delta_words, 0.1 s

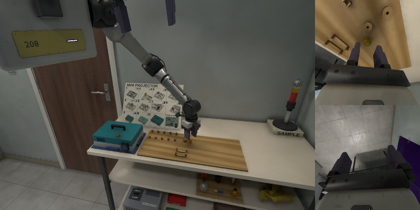R -21 -11 411, 13 99 8, 97 -11 -24, 94. L 168 567 823, 0 100 0, 86 0 51, 37. Base. Camera 640, -2 41 91, 100 4 0

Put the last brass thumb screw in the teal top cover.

R right 0 L left 2 down 19 away 1 B500500500
